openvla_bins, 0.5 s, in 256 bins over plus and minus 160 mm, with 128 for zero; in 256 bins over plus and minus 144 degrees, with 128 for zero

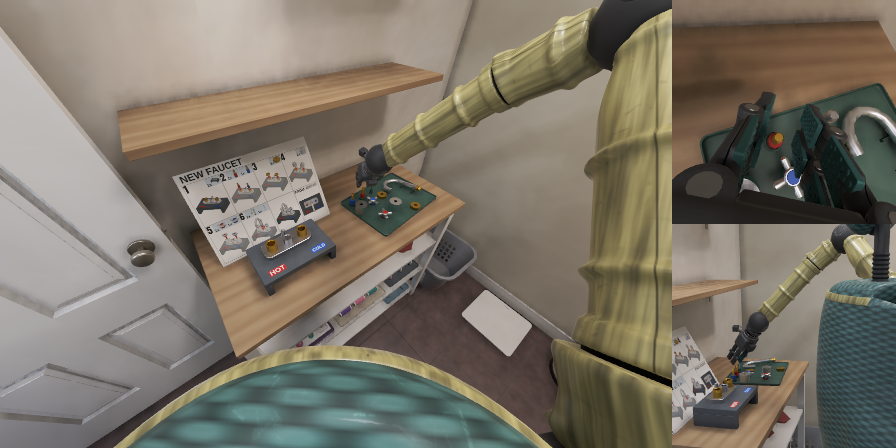R 110 -175 894, -9 6 99, 99 -10 9, 30. Base. Head 3 46. Camera 615, 0 -70 -72

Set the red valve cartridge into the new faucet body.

128 141 146 128 128 128 68 128 128 128 128 128
